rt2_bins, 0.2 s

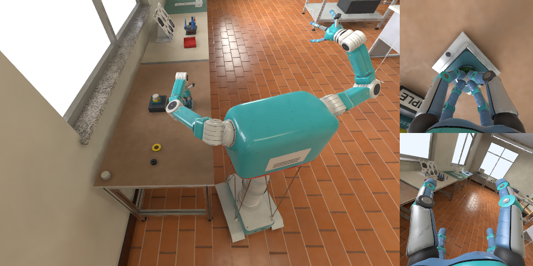R 439 -443 499, 100 0 -7, -3 -92 -39, 126, tips 0 -73 123, 72 0 123, 0 72 123, -72 0 123. L 598 325 45, 2 -1 -100, -26 -96 1, 9, tips 0 12 123, 12 0 123, 0 -10 122, -11 0 122. Base. Camera -437 426 957, 62 -11 -78, -25 -97 -6

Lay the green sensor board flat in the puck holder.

0 128 128 128 128 128 128 0 128 128 128 128 128 128 128 128 128 128 128 128 128 128 126 128 128 128 255 128 128 128 128 128 128 128 128 128 128 128 128 128 128 128
